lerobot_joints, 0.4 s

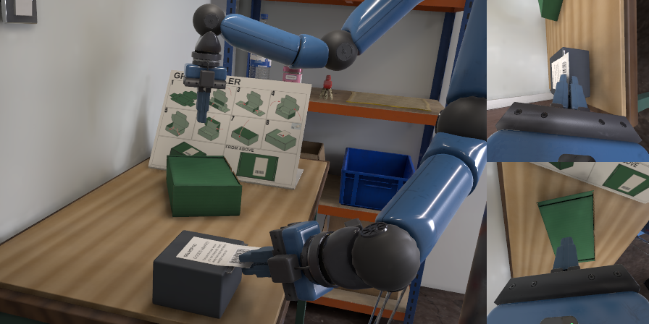R joints -17 37 68 1 -103 -92, 625 -50 205, 3 2 -100, -95 -32 -3, 0. L joints 58 11 65 64 -90 -15, 450 434 94, 71 -57 -42, -33 26 -91, 8. Torso joints 786. Base. Camera 418 1073 437, 8 -95 -28, -99 -11 7
{"right_j1.pos": -16.7, "right_j2.pos": 36.7, "right_j3.pos": 68.4, "right_j4.pos": 0.5, "right_j5.pos": -103.2, "right_j6.pos": -91.5, "right_grip.pos": 0, "left_j1.pos": 58.4, "left_j2.pos": 11.0, "left_j3.pos": 65.1, "left_j4.pos": 64.1, "left_j5.pos": -90.4, "left_j6.pos": -15.2, "left_grip.pos": 9, "t1.pos": 785.6, "forward.pos": 0.0, "left.pos": 0.0, "turn_left.pos": 0.0}

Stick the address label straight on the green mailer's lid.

{"right_j1.pos": -16.8, "right_j2.pos": 36.8, "right_j3.pos": 68.4, "right_j4.pos": 0.5, "right_j5.pos": -103.2, "right_j6.pos": -91.5, "right_grip.pos": 0, "left_j1.pos": 58.1, "left_j2.pos": 10.5, "left_j3.pos": 67.7, "left_j4.pos": 64.2, "left_j5.pos": -91.1, "left_j6.pos": -13.2, "left_grip.pos": 0, "t1.pos": 785.5, "forward.pos": 0.2, "left.pos": 0.0, "turn_left.pos": 0.0}
